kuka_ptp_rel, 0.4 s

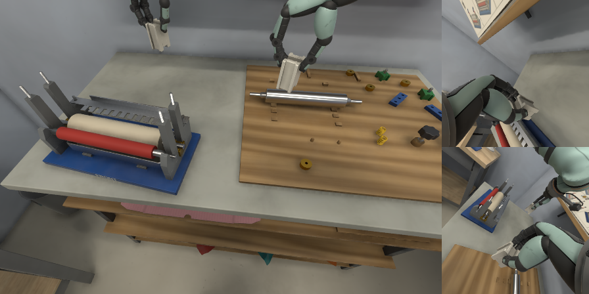R joints 111 70 -58 101 134 -87 28, 533 -111 237, 0 0 -100, 51 86 0, 19, tips 14 22 104, 17 54 105, 3 54 105. L joints 136 33 -102 51 134 -125 141, 677 128 236, 0 0 -100, -50 -86 0, 20, tips 13 -23 104, 18 -55 105, 4 -56 105. Torso joints 125. Base. Head 0 34. Camera 236 0 400, 62 0 -78, 0 -100 0

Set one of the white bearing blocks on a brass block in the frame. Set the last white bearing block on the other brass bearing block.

R: PTP_REL {A1 -0.13, A2 0.08, A3 0.05, A4 -0.06, A5 0.05, A6 0.03, A7 -0.18}
R: GRIP(4.8)
L: PTP_REL {A1 -0.05, A2 -0.26, A3 0.01, A4 -0.37, A5 0.00, A6 -0.06, A7 -0.10}
L: GRIP(4.5)
L: SET_thumb({thumb_x 1.0, thumb_y -1.2, thumb_z -0.1})
L: SET_middle({middle_x -1.1, middle_y 0.2, middle_z -0.7})
SET_base({forward -15.1, left 36.7, turn_left 11.29})
